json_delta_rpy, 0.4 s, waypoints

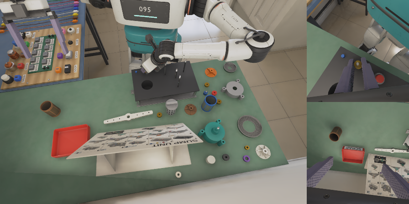R 418 -320 1125, 46 14 -88, -30 95 0, 128. L 260 5 894, -27 -44 -85, -84 54 -1, 19. Base. Camera 769 166 1572, -43 -11 -90, -18 98 -3

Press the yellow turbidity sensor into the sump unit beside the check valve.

{"right": {"position": {"x": 0.4, "y": 0.1, "z": -0.6}}, "left": {"position": {"x": 0.8, "y": 0.5, "z": -9.4}, "rotation": {"roll": 0.4, "pitch": -0.1, "yaw": 0.0}, "grip": 0.00}, "base": {"forward": 0.2, "left": 0.0, "turn_left": 0.0}}
